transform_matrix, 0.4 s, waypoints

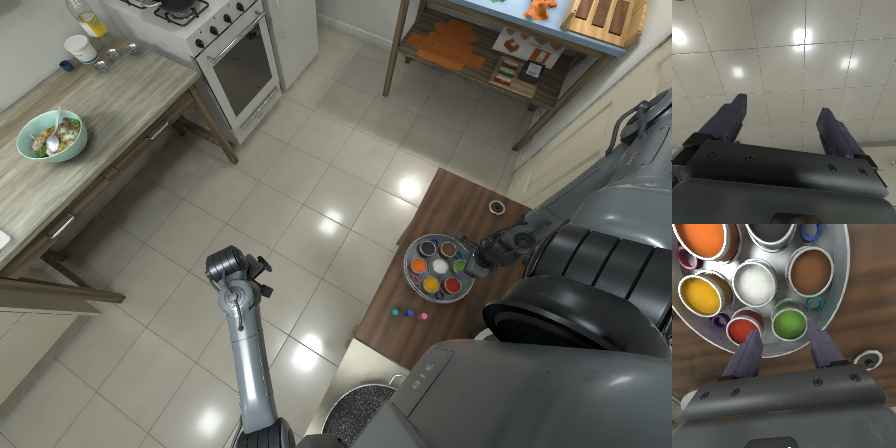R 25 -466 80, 1 0 -100, 20 -98 0, 61. L 462 33 149, 0 0 -100, 0 100 0, 94. Base. Camera 199 -40 940, 25 -26 -93, -72 -69 0
right matrix: 0.979 0.201 0.006 0.025 0.201 -0.979 0.000 -0.466 0.006 0.001 -1.000 0.080; gripper: 0.061
left matrix: -1.000 0.000 0.000 0.462 0.000 1.000 -0.001 0.033 0.000 -0.001 -1.000 0.149; gripper: 0.094
base: 0.000 0.000 0.000

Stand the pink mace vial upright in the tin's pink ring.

right matrix: 0.979 0.202 0.002 0.023 0.202 -0.979 0.003 -0.313 0.003 -0.002 -1.000 0.096; gripper: 0.034
left matrix: -1.000 0.000 0.000 0.462 0.000 1.000 0.000 0.033 0.000 0.000 -1.000 0.149
